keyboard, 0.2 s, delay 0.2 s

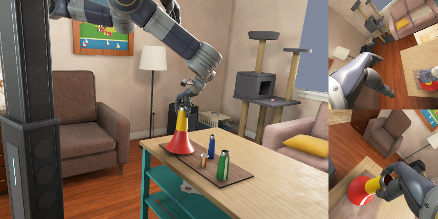R 109 310 1149, 1 100 0, -61 1 79, 42, tips 16 17 124, 24 74 125, 6 74 125, -10 44 55, -22 42 51. L 31 -110 1245, 0 100 0, -60 0 -80, 96, tips 15 12 123, 21 -106 124, 4 -106 125, -13 -107 122, -28 -104 102. Camera 1272, 1 25 97, 100 -6 0

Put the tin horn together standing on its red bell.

R> x15 middle 0 -2 -1
